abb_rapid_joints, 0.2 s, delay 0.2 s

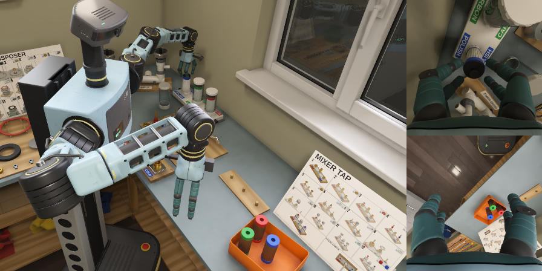R joints 147 59 -123 110 -59 98 135, 401 -265 402, 0 0 -100, 0 100 0, 112, tips 19 -66 131, 19 66 131, -19 66 131, -19 -66 131. L joints 80 100 -102 43 107 -77 13, 181 782 155, 0 0 -100, -30 -95 0, 38, tips 19 27 130, 19 -27 130, -19 -28 131, -19 27 130. Torso joints 721. Base. Camera 487 -843 1061, -9 77 -63, 98 17 8
T_ROB_R: MoveAbsJ [147.1,59.5,-123.0,110.1,-59.1,98.3,134.7], vmax, fine, tool0;
T_ROB_R: g_MoveTo 111.7;
T_ROB_R: Set_thumb [18.6,-65.8,131.2];
T_ROB_R: Set_index [18.6,65.7,131.2];
T_ROB_R: Set_middle [-18.6,65.7,131.2];
T_ROB_R: Set_ring [-18.6,-65.7,131.2];
T_ROB_L: MoveAbsJ [80.3,99.8,-101.6,42.6,107.1,-76.9,13.5], vmax, fine, tool0;
T_ROB_L: g_MoveTo 38.2;
T_ROB_L: Set_thumb [18.7,27.1,130.3];
T_ROB_L: Set_index [18.6,-27.2,130.4];
T_ROB_L: Set_middle [-18.6,-27.5,130.5];
T_ROB_L: Set_ring [-18.6,27.0,130.4];
Set_torso [720.5];
Set_base [0.0,0.0,0.0];

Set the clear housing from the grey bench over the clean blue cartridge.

T_ROB_R: MoveAbsJ [147.1,59.6,-123.0,110.2,-59.1,98.3,134.7], vmax, fine, tool0;
T_ROB_L: MoveAbsJ [84.3,117.0,-86.3,68.1,93.1,-89.5,45.6], vmax, fine, tool0;
T_ROB_L: g_MoveTo 61.9;
T_ROB_L: Set_thumb [18.3,38.7,131.1];
T_ROB_L: Set_index [18.6,-39.1,131.1];
T_ROB_L: Set_middle [-18.6,-39.2,131.1];
T_ROB_L: Set_ring [-18.6,39.8,131.0];
